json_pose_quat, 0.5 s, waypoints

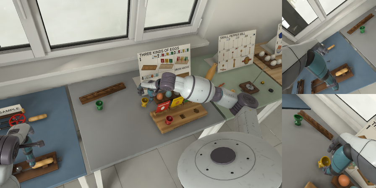R 788 -133 91, 0 1 -100, 95 31 1, 60, tips 22 17 153, 30 98 155, 6 98 155. L 579 507 261, 0 0 -100, -100 0 0, 119, tips 21 14 152, 30 -130 154, 6 -130 154. Base. Camera 110 312 1022, 57 -34 -75, -41 -91 10
{"right": {"position": [0.788, -0.133, 0.091], "rotation": [0.001, -0.589, -0.808, -0.004], "gripper": 0.060, "thumb": [0.022, 0.017, 0.153], "index": [0.030, 0.098, 0.155], "middle": [0.006, 0.098, 0.155]}, "left": {"position": [0.579, 0.507, 0.261], "rotation": [0.000, -0.707, 0.707, 0.000], "gripper": 0.119, "thumb": [0.021, 0.014, 0.152], "index": [0.030, -0.130, 0.154], "middle": [0.006, -0.130, 0.154]}, "base": [0.000, 0.000, 0.000]}

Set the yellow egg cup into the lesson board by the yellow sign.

{"right": {"position": [0.787, -0.131, 0.059], "gripper": 0.046, "thumb": [0.022, 0.024, 0.153], "index": [0.030, 0.090, 0.155], "middle": [0.006, 0.088, 0.155]}}
